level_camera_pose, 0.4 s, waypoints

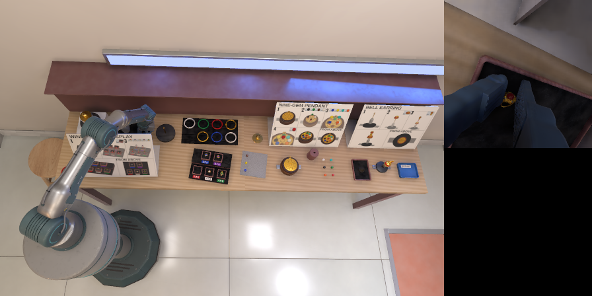R -418 1612 689, -32 94 -8, -94 -33 -14, 15. Base. Camera 1630, 4 93 36, 100 -4 0
R396903422468594492406467486015 B500500500

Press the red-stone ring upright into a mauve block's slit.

R395903422468594492407467486010 B500501500
